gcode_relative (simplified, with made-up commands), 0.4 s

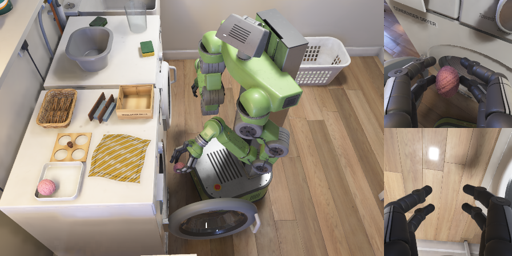R 9 -481 421, 0 -3 -100, 99 -17 0, 50, tips 18 -33 146, 18 33 147, -18 33 147, -18 -33 146. L 388 153 697, 77 15 -62, 18 -98 -2, 39, tips 18 27 147, 18 -28 147, -18 -28 147, -18 28 147. Base. Camera 585 845 1914, -22 -57 -79, -93 36 0

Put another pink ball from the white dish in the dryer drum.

T1 G91 G1 X0.0 Y0.0 Z0.0 A0.0 B0.0 C0.0 S50.6
T2 G91 G1 X-1.5 Y-6.0 Z-94.2 A-1.0 B5.6 C-7.9 S39.3
